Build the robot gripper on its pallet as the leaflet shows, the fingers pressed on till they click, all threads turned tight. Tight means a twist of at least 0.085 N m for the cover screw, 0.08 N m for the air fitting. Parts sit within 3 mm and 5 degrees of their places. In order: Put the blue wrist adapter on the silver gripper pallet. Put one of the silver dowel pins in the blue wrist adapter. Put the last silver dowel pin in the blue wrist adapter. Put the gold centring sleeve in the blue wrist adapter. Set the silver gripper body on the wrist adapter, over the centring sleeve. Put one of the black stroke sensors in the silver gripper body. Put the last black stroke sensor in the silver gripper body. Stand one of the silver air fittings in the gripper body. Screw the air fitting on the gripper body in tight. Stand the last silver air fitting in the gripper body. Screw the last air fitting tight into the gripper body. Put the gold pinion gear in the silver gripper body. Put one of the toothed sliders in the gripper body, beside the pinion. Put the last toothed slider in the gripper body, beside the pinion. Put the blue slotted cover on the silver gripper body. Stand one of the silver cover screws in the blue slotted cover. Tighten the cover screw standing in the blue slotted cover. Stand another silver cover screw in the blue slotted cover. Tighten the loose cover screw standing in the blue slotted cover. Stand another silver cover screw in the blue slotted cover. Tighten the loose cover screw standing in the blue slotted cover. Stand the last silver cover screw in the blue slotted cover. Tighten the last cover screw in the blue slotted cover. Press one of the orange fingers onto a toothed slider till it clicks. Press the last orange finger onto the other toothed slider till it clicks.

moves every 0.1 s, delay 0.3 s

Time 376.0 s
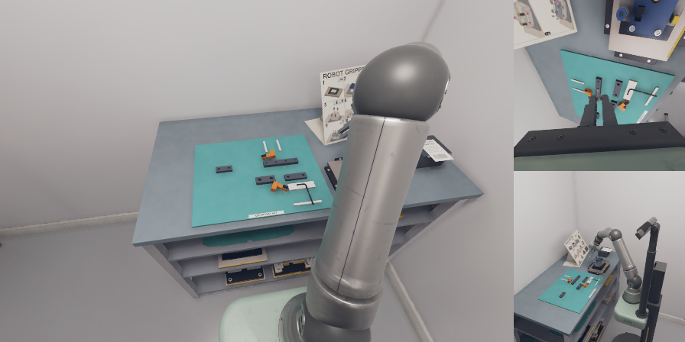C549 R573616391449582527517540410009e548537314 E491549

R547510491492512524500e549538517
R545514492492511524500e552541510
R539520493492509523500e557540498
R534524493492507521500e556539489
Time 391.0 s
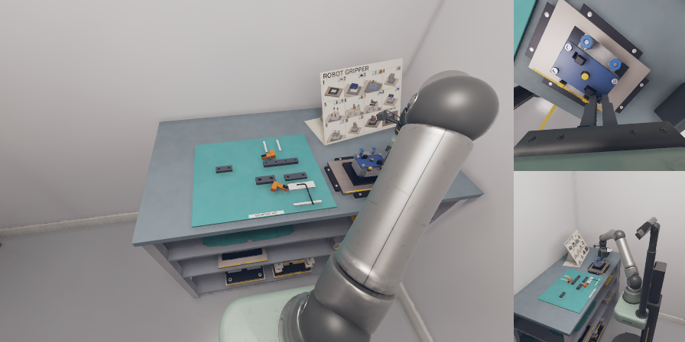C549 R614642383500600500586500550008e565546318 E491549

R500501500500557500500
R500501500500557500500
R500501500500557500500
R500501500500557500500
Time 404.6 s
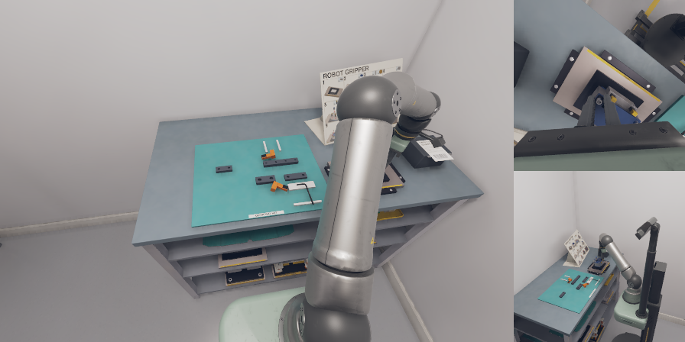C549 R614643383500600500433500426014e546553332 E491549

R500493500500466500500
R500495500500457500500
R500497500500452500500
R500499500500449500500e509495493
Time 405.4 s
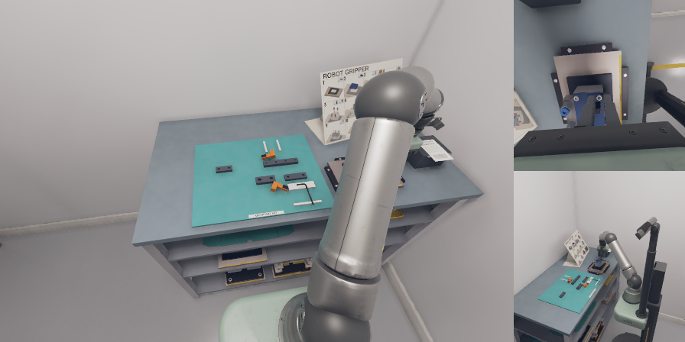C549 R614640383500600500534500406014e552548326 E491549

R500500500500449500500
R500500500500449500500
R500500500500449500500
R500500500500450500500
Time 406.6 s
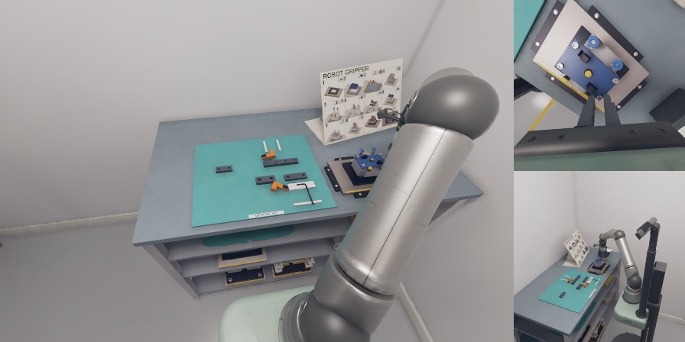C549 R614640383500600500542500591014e568545315 E491549

R500507500500469500500
R500506501500479500500
R500504500500487500500
R500501499500493500486e498500501
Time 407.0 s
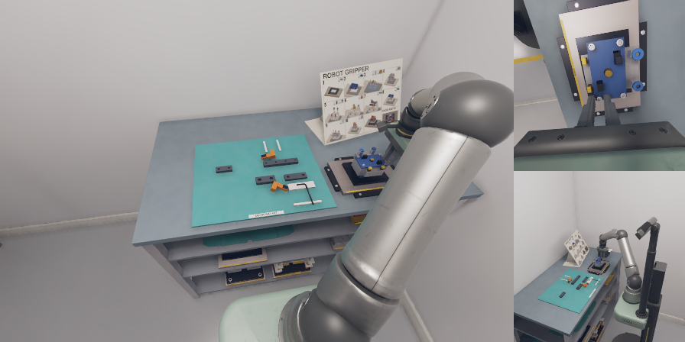C549 R614642383500600500482500598014e572546313 E491549

hold
hold
R500500500
R500500500500510500500
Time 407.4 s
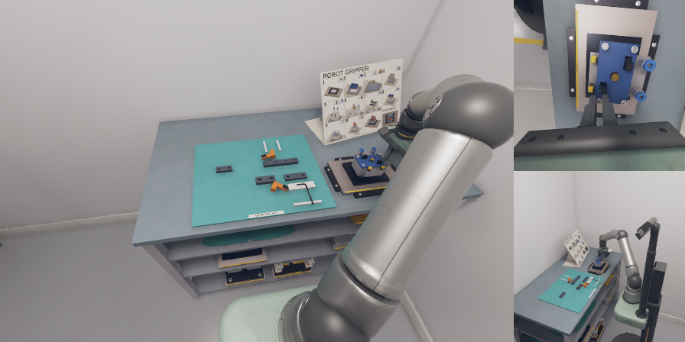C549 R614643383500600500469500595009e572546313 E491549

R500500500500527500500
R500500500500542500500
R500501500500552500500
R500501500500556500500
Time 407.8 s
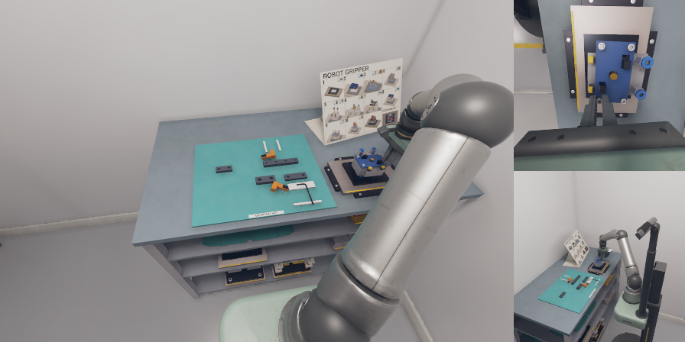C549 R614643383500600500488500599008e571546314 E491549

R500501500499558500500
R500501500499558500500
R500501500500557500500
R500501500500557500500
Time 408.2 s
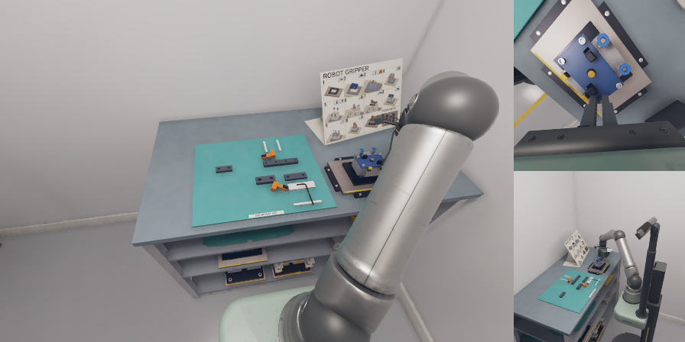C549 R614643383500600500566500575008e566546317 E491549

R500501500500557500500
R500501500500558500500
R500501500499557500500
R500501500499557500500
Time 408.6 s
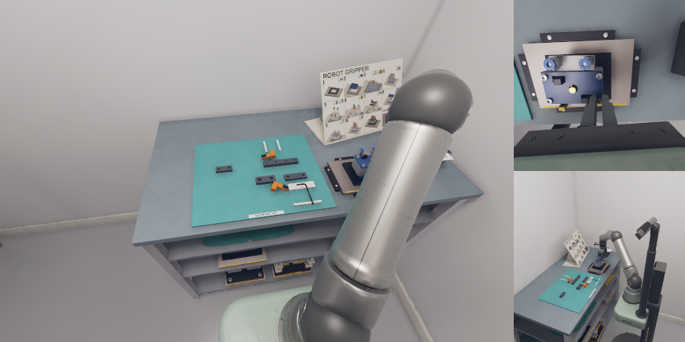C549 R614643383500600501599500487008e560547321 E491549

R500501500500558500500
R500501500500557500500e485506512
R500501500500557500500
R500501500500558500500
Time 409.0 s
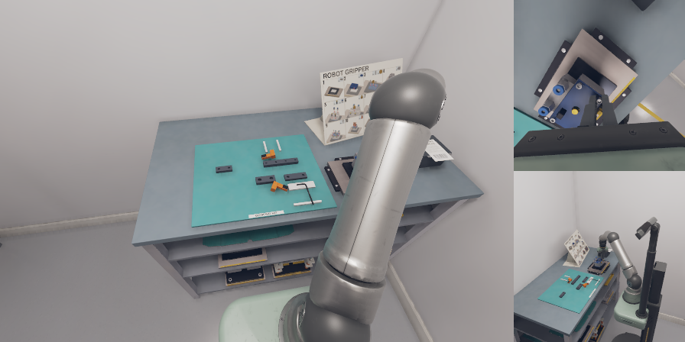C549 R614643383500600500553500415008e555548325 E491549

R500501500500558500500
R500501500500554500500
R500501500500548500500
R500501500499534500500
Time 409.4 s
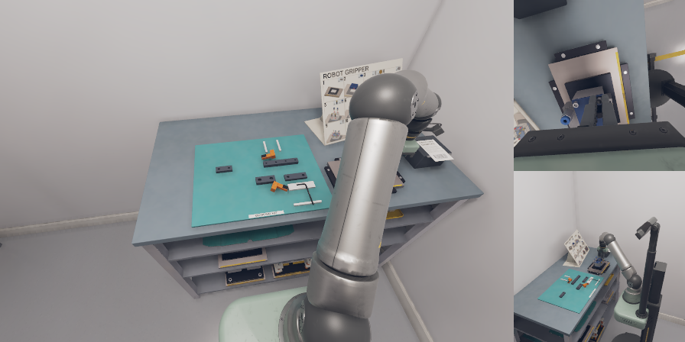C549 R614643383500600500478500402008e549551330 E491549

R500501500499515500500
R500501500500504500500
hold
hold
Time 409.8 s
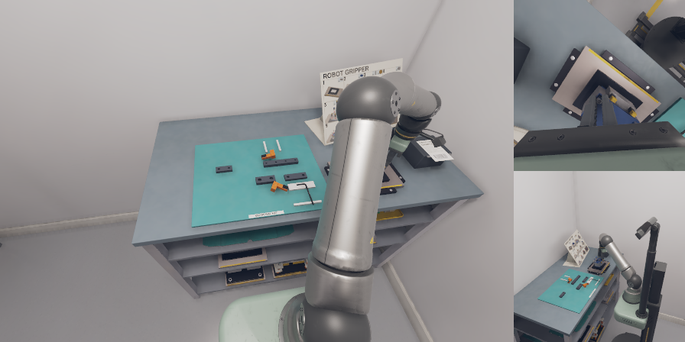C549 R614643383500600500434500425008e546554333 E491549

R500501500500499500510
R500501500500499500506
hold
hold
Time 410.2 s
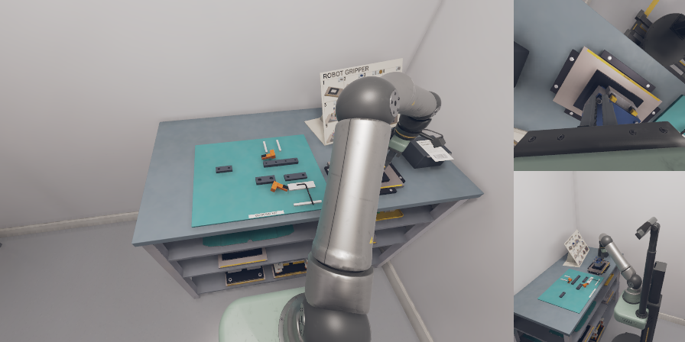C549 R614643383500600500433500425018e546554333 E491549

R500498500500497500500
R500495500500490500500
R500494500500479500500
R500494500500466500500
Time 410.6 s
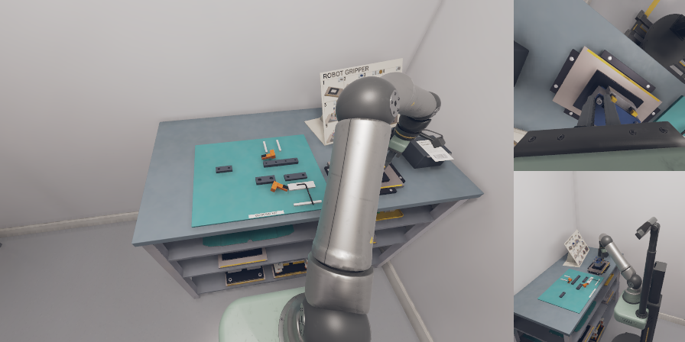C549 R614643383500600500435500424014e546554333 E491549

R500494500500457500500
R500496500500452500500
R500498500500450500500
R501500500500449500500e509496492
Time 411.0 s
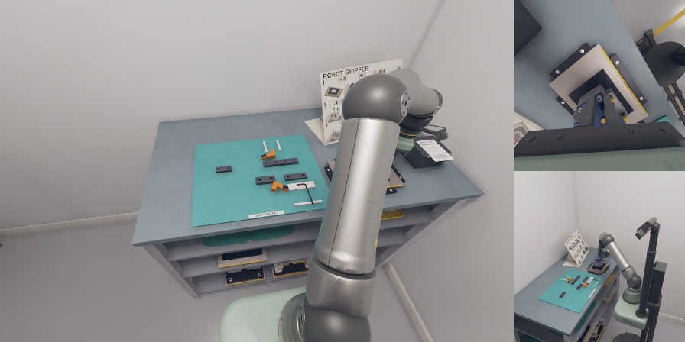C549 R614641383500600500477500403014e549551329 E491549

R500500500500449500500
R500500501500449500500
R500499500500449500500
R500500500500449501500
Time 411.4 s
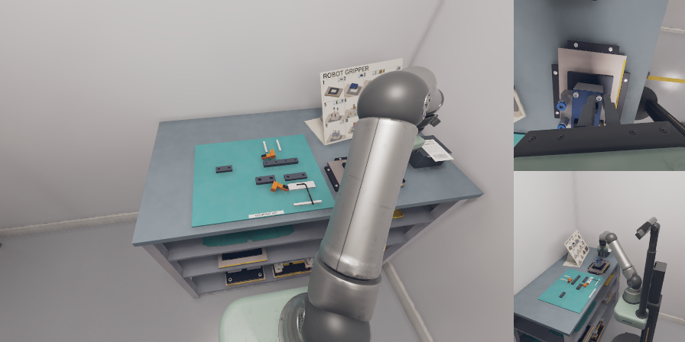C549 R614640383500600500560500420014e553548325 E491549

R500500500500449501500
R500500500500449500500
R500500500500449500500
R500500500500449500500
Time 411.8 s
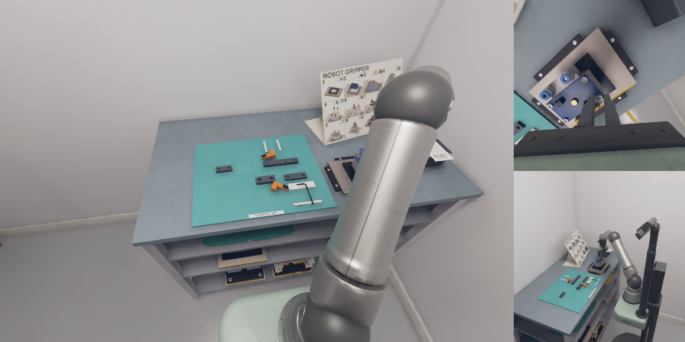C549 R614640383500600500599500486014e559546321 E491549

R500500500501449500500
R500499500501449500500
R500499500500449500500
R500500500500449500500
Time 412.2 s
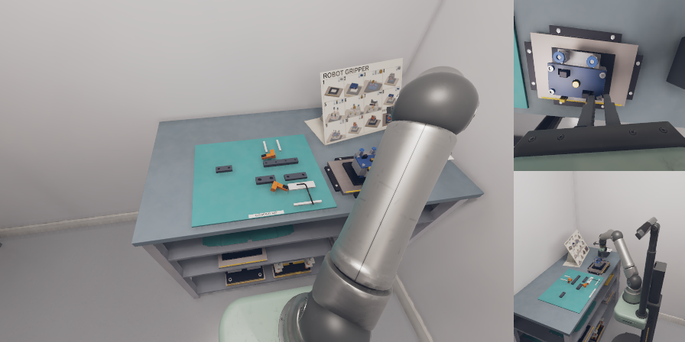C549 R614640383500600500580500560014e564545318 E491549

R500502500500450500500e508500495
R500504500500452500500
R499507500500459500500
R500507500500469500500
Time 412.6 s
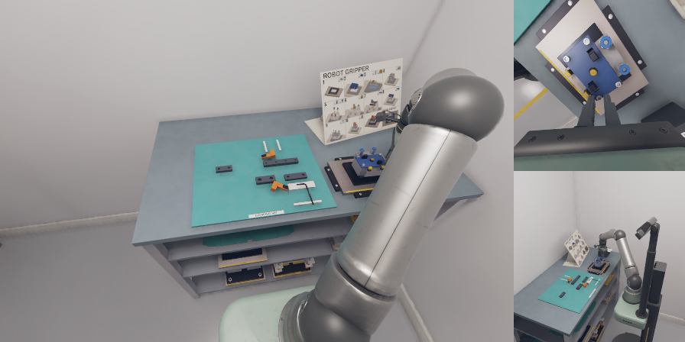C549 R614640383500600500516500599014e568545315 E491549

R500505500500479500500
R500503500500487500500
R500502500501493500486
hold
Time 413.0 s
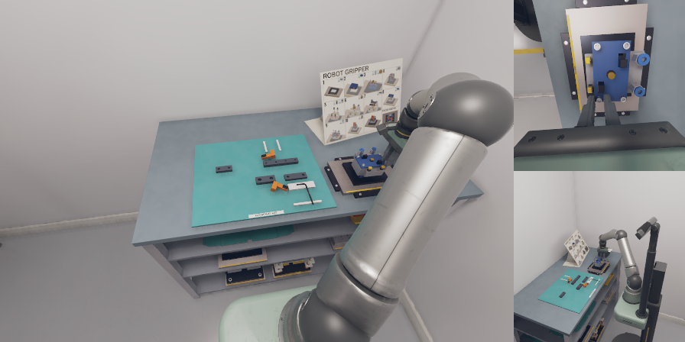C549 R614643383500600500473500596014e571546313 E491549

R500500500500500500500
hold
R500500500500510500500
R500500500500527500500
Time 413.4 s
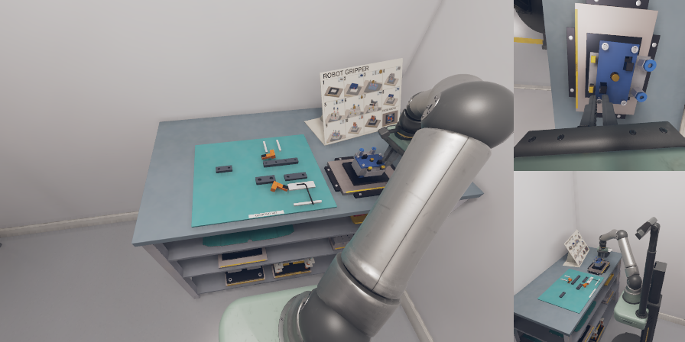C549 R614643383500600500469500595009e572546313 E491549

R500500500500542500500
R500500500500552500500
R500501500500556500500
R500501500499557500500
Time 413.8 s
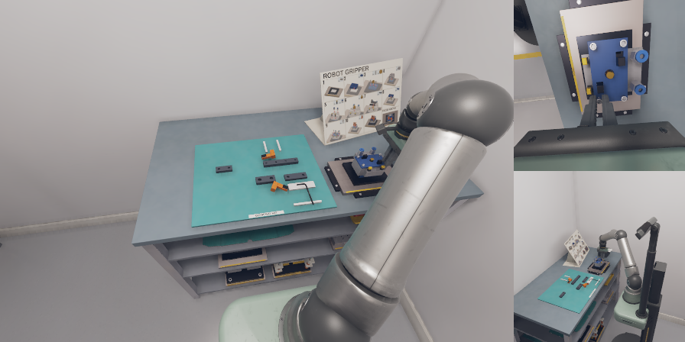C549 R614643383500600500506500600009e570546315 E491549

R500501499499558500500
R500501499500558500500
R500501499500557500500
R500501499500557500500
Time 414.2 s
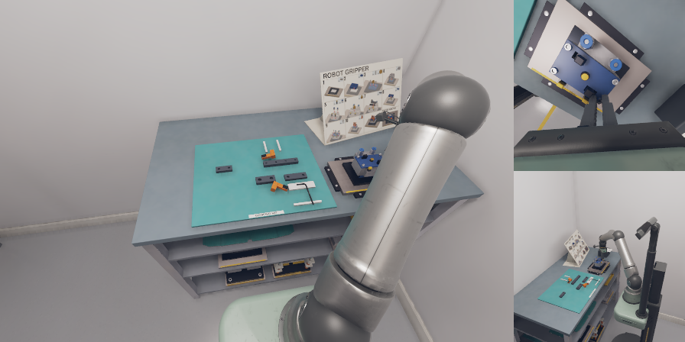C549 R614643383500600500580500560009e564546318 E491549

R500501500499557500500
R500501499499557501500e485505513
R500501500500557500500
R500501500500558500500
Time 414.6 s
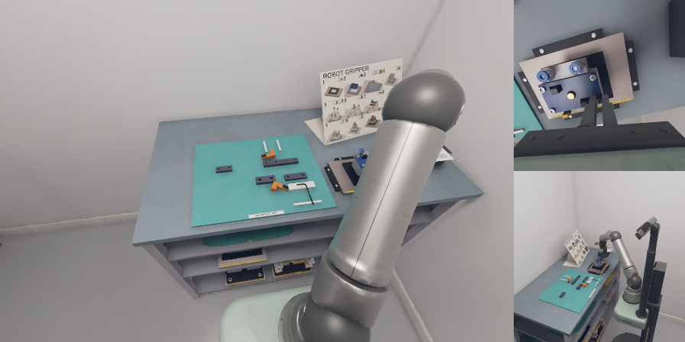C549 R614643383500600500597500476009e559547322 E491549

R500501499500558500500
R500501499499558500500
R500501500499557500500
R500501500500557500500
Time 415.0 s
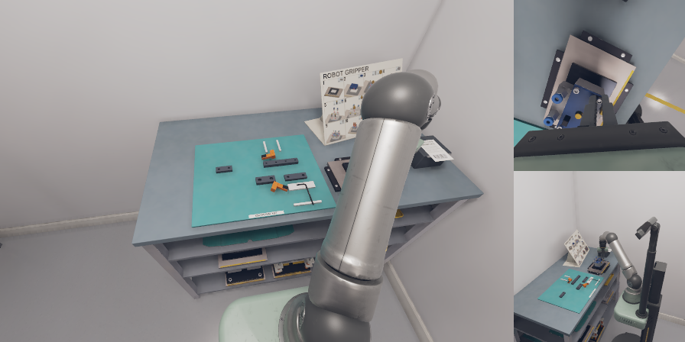C549 R614644383500600501533501406009e552549327 E491549

R500501500500554500500
R500501500500548500500
R500501500500535500500
R500501500500516500500
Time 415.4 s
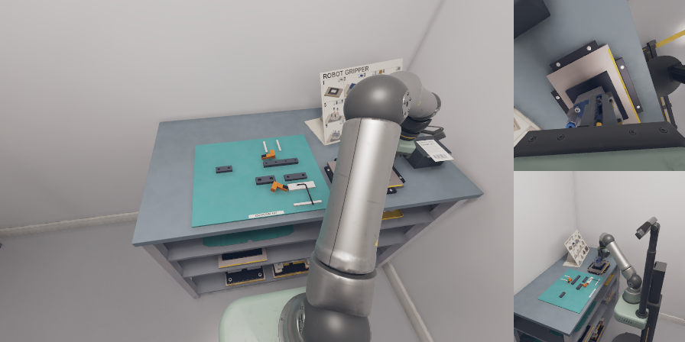C549 R614644383500600500452500412009e548553332 E491549

hold
hold
R500501500500499500510
R500501500500499500506
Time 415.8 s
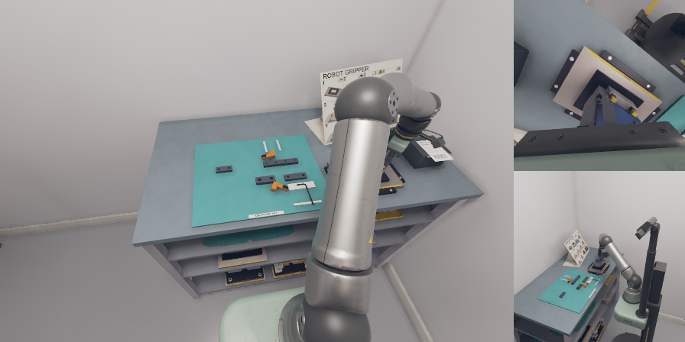C549 R614644383500600500433500426009e546554333 E491549

R500500500500498500500
R500497500500493500500
R500494500500486500500
R500493500500473500500
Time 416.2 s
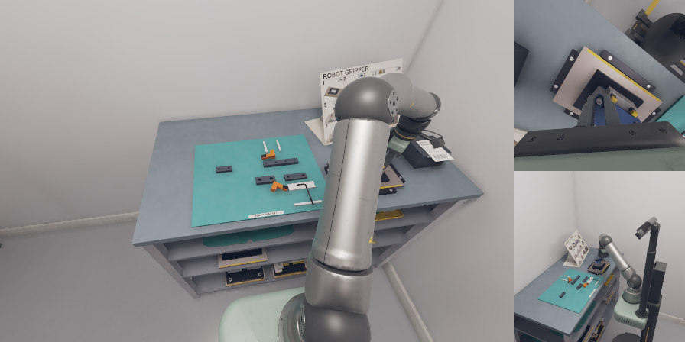C549 R614644383500600500434500425015e546554333 E491549

R500494500500460500500
R501495500500453500500e507494492
R500498500500451500500
R499499501500449500500
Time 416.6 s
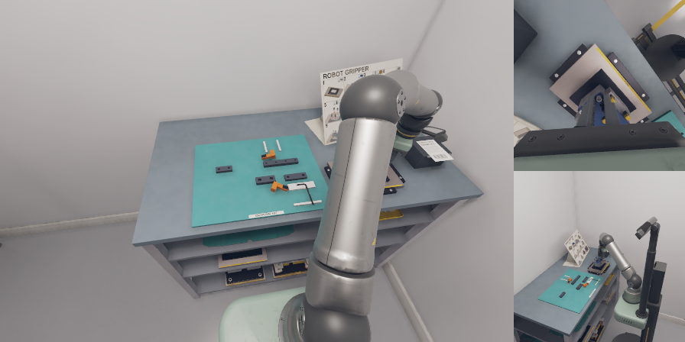C549 R614641383500600500477500403015e548551330 E491549

R500499500500449500500
R500500500500449500500
R500500500500449500500
R500500500500449500500
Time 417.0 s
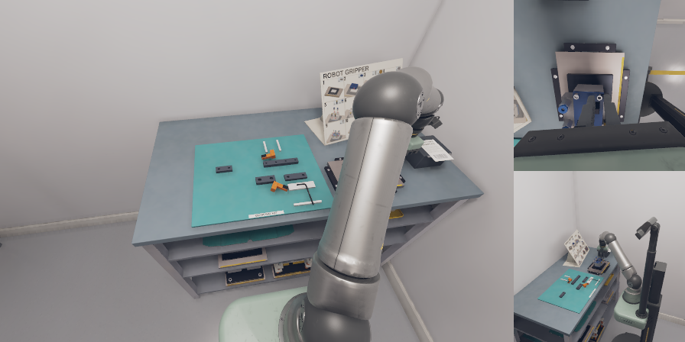C549 R614640383500600500544500410015e552549327 E491549

R500500500500449500500
R500500500500449500500
R500500500500450500500
R500500500500449500500
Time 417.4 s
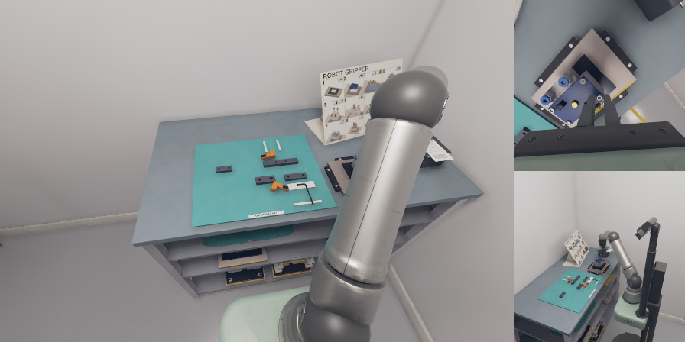C549 R614640383500600500597500477015e557547322 E491549

R500500500500449500500
R500500499500449500500
R500500500500449500500
R500500500500449500500
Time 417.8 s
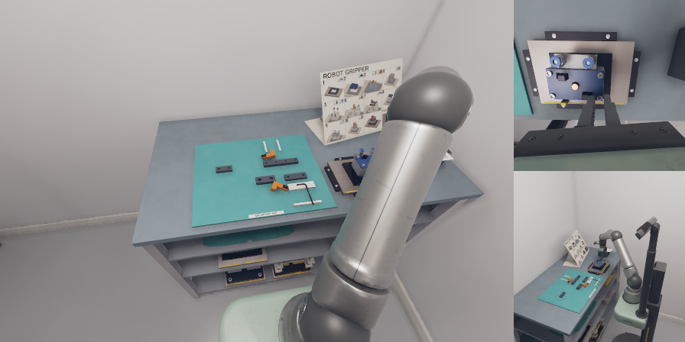C549 R614640383500600500590500543014e562545319 E491549

R500500500500450500500e508500494
R500503500500451500500
R500506500500454500500
R501507500500464500500
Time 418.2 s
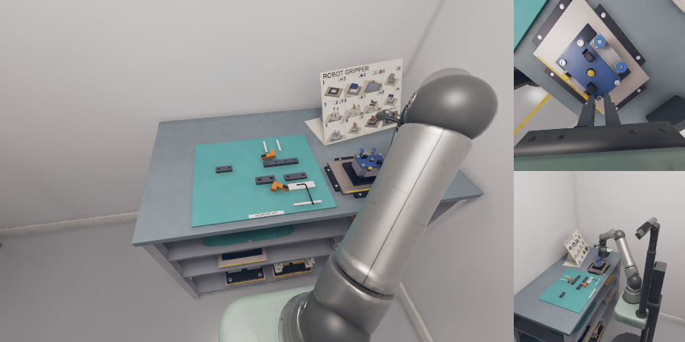C549 R614640383500600500534500594015e567545315 E491549

R500506500501474500500
R499504500500483500500
R500502500500490500485
hold
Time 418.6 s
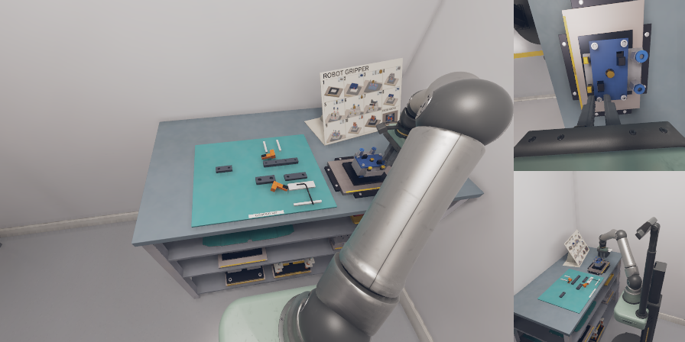C549 R614643383500600500478500598015e571546314 E491549

hold
hold
R500501500500503500500
R500501500500518501500
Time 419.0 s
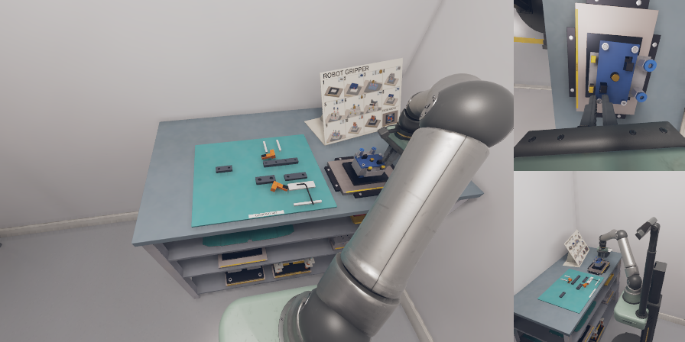C549 R614643383500600500469500595008e571546313 E491549

R500501500500535501500
R500501500500548500500
R500501500500555500500
R500501500499557500500
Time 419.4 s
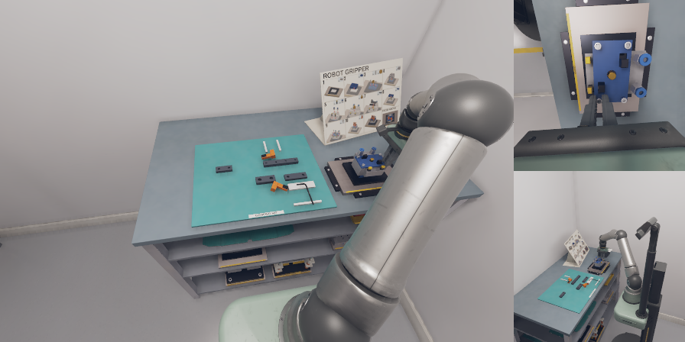C549 R614643383499600500506500600008e570546314 E491549

R500502500499557500500
R500502500500558500500
R500502500500557500500
R500502500499557500500e485503512
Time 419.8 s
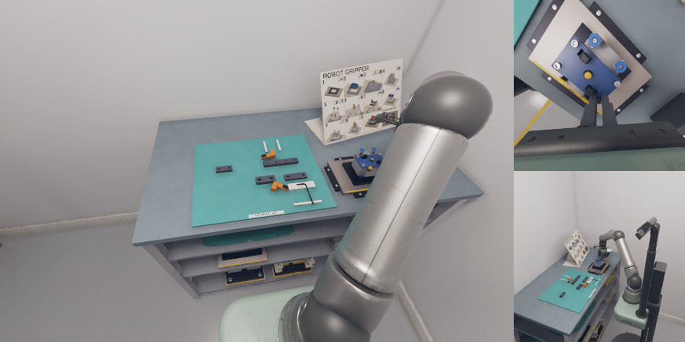C549 R614643383500600500573500568008e565546318 E491549

R500502500499558500500
R500502500500558500500
R500502500500557500500
R500502500500557500500
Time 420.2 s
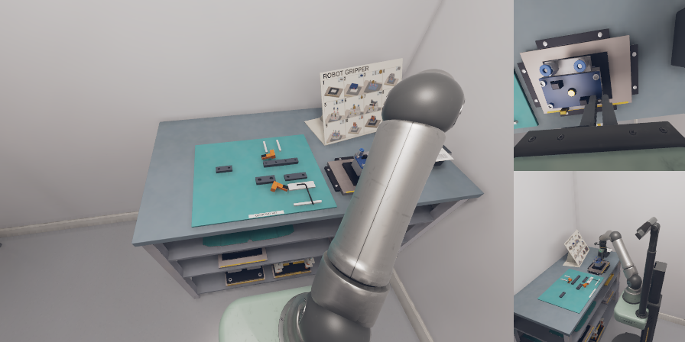C549 R614643383500600500597500476008e559547323 E491549

R500502500500557500500
R500502499500558500500
R500502499499558500500e485509513
R500502499499557500500
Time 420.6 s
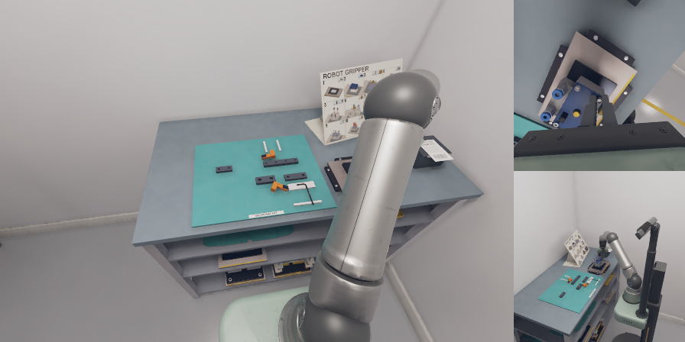C549 R614643383500600500543500410008e553549327 E491549

R500502500500556500500
R500502500500551500500
R500502500500543500500
R500502500500526500500
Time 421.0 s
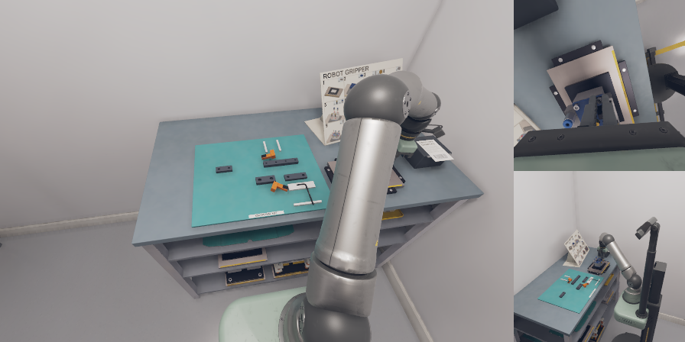C549 R614643383500600500469500405008e547553332 E491549

hold
hold
hold
R500502500500499500510
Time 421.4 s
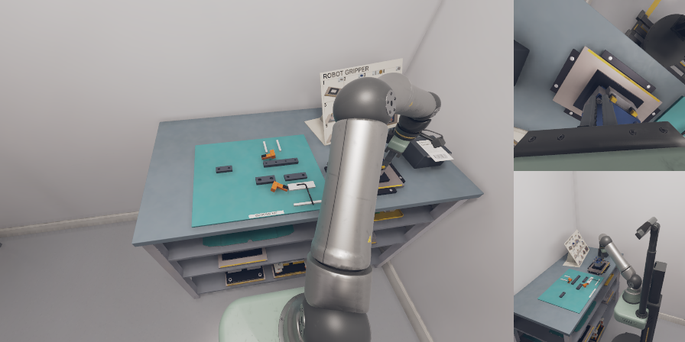C549 R614644383500600500433500426008e545554334 E491549

R500502500500500500506
hold
hold
R500499500500495500500
R500496500500489500500
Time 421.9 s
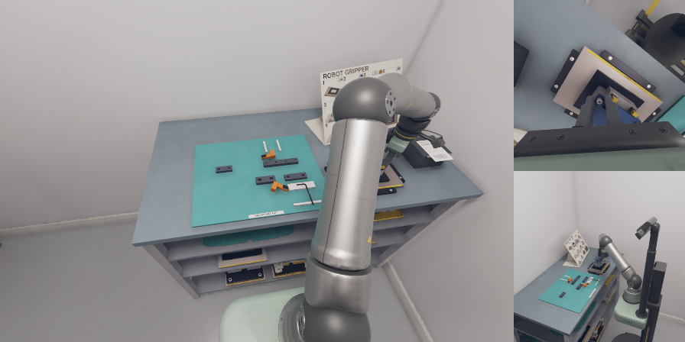C549 R614644383500600500433500426014e545554334 E491549

R500494500500479500500
R500493500500466500500
R500495500500457500500
R501497500500452500500
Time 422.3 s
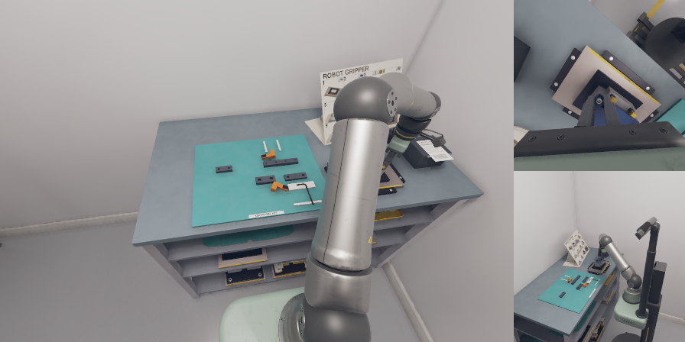C549 R614642383500600500447500415014e546553332 E491549

R500499500500449500500e509495493
R500499500500449500500
R499500500500449500500
R500500500500449500500
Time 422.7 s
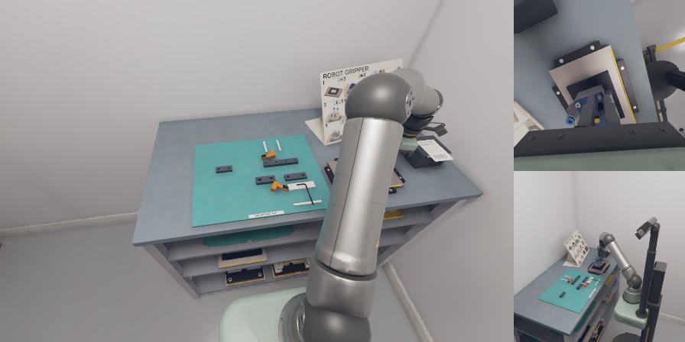C549 R614641383500600500506500400014e550550328 E491549

R500499500500449500500
R500500500500449500500
R500500500500449500500
R499500500500449500500
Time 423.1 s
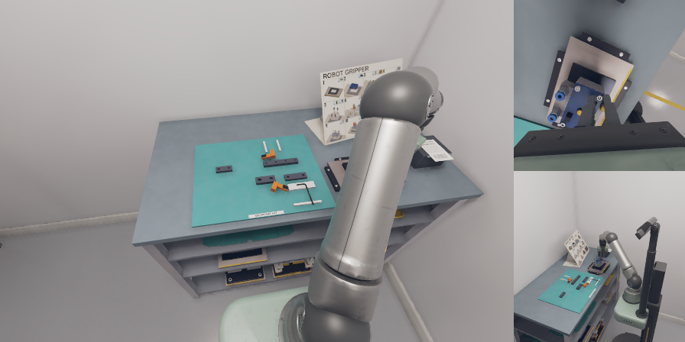C549 R614641383500600500581500441014e555547324 E491549

R500500499500449500500
R500500500500450500500
R500500500500449500500
R500499500500449500500
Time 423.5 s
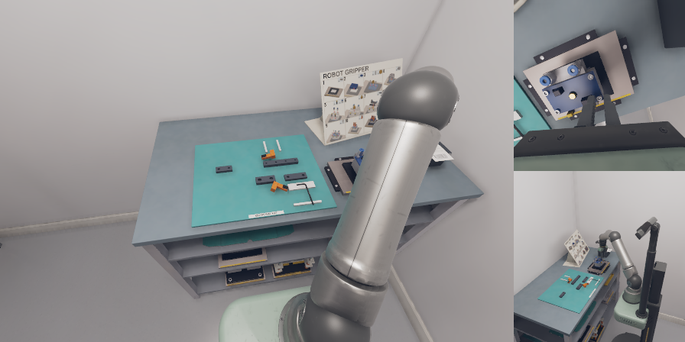C549 R614641383500600500599500515014e560546320 E491549

R500500499500449500500
R500500499500449500500
R500501500500450500500e508500495
R500504501500452500500
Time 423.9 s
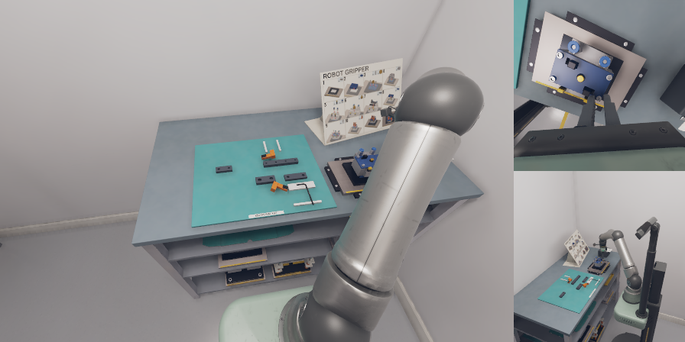C549 R614641383500600500559500580014e565545317 E491549

R500506501500458500500
R501507500500469500500
R500506500501480500500
R499504500500487500500
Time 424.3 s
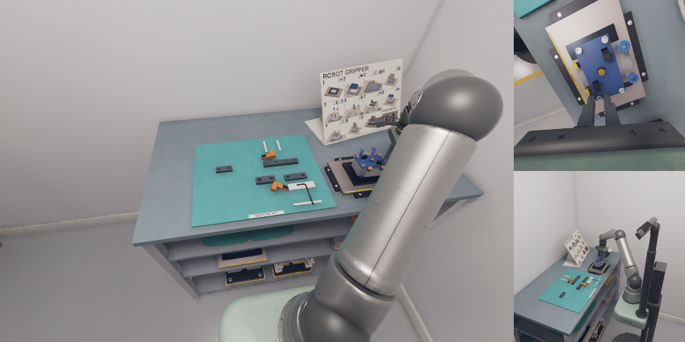C549 R614642383500600500499500600014e569546315 E491549

R500501499500493500486
hold
hold
R500500500500500500500
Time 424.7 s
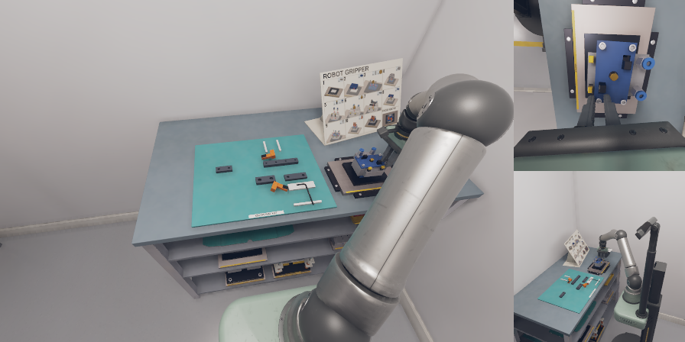C549 R614644383500600500470500595012e571546314 E491549

R500500500500510500500
R500500500500527500500
R500500500500542500500
R500501500500552500500
